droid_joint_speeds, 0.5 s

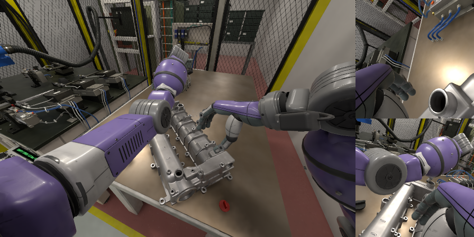R joints 74 18 -35 128 66 -94 35, 373 58 1138, -14 31 -94, 63 76 16, 60, tips 15 10 124, 21 84 125, 4 84 125, -12 85 121. L joints 92 4 11 44 -47 -93 22, 645 385 1066, -29 23 -93, -64 -77 1, 87, tips 15 4 124, 21 -98 126, 4 -98 125, -12 -98 121. Torso joints 471. Base. Head 26 39. Camera 145 37 1371, 70 34 -63, 43 -90 0

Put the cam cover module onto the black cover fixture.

[0.25, 0.08, -0.08, 0.07, 0.08, 0.06, 0.13, 0.38, 0.000, 0.000, 0.000, 0.000, 0.000, 0.000, 0.000, 0.000, 0.000, 0.000, 0.000, 0.000, 0.05, 0.03, -0.09, 0.26, 0.09, -0.14, -0.09, 0.10, 0.000, 0.000, 0.000, 0.000, 0.000, 0.000, 0.000, 0.000, 0.000, 0.000, 0.000, 0.000, -0.058, 0.000, 0.000, 0.000, 0.00, 0.00]
